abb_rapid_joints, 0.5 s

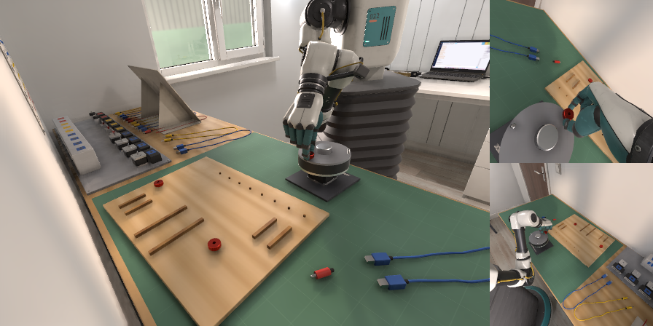R joints 16 6 125 -12 -105 24, 438 -301 108, 1 1 -100, 86 -51 1, 10, tips 14 29 124, 15 63 125, 7 45 62, -10 43 56, -22 42 51. Torso joints 353. Base. Camera 975 -434 387, -88 -3 -48, 1 100 -9
MoveAbsJ [15.8,6.1,124.9,-12.2,-105.4,24.4], vmax, fine, tool0;
g_MoveTo 10.3;
Set_thumb [14.1,28.7,124.2];
Set_index [15.2,63.2,125.2];
Set_middle [6.7,44.8,62.3];
Set_ring [-10.4,43.2,55.9];
Set_little [-22.1,41.7,51.0];
Set_torso [352.7];
Set_base [0.0,0.0,0.0];

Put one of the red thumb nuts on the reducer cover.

MoveAbsJ [22.6,-5.1,112.1,-40.9,-109.7,43.6], vmax, fine, tool0;
g_MoveTo 0.0;
Set_thumb [18.0,42.7,121.2];
Set_index [17.0,51.6,121.5];
Set_middle [6.7,44.9,62.3];
Set_ring [-10.7,42.7,55.5];
Set_little [-21.4,41.0,51.6];
Set_base [0.1,0.0,0.0];
